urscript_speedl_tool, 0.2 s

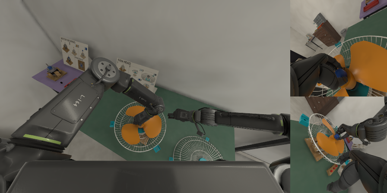R 191 577 241, -2 96 29, -96 -10 25, 64, tips 13 1 105, 19 77 106, 6 78 106, -8 34 56, -18 33 50. L -34 605 234, -1 100 0, 95 1 32, 21, tips 19 -22 104, 20 -56 105, 4 -57 105, -9 -36 47, -18 -35 42. Base. Head 0 54. Camera 790, 0 81 58, 100 0 0

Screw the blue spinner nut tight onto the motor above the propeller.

speedl(in_tool([-0.002, 0.001, 0.001, 0.00, 0.00, 0.00]), a=5) # right
rq_move(53) # right
set_thumb([0.000, 0.000, 0.000]) # right
set_index([0.000, 0.000, 0.000]) # right
set_middle([0.000, 0.000, 0.000]) # right
set_ring([0.000, 0.000, 0.000]) # right
set_little([0.000, 0.000, 0.000]) # right
speedl(in_tool([0.001, -0.002, 0.001, 0.00, 0.00, 0.07]), a=5) # left
rq_move(237) # left
set_thumb([0.000, 0.000, 0.000]) # left
set_index([0.000, 0.000, 0.000]) # left
set_middle([0.000, 0.000, 0.000]) # left
set_ring([0.000, 0.000, 0.000]) # left
set_little([0.000, 0.000, 0.000]) # left
set_base([0.000, 0.000, 0.00])
set_head([0.00, 0.00])
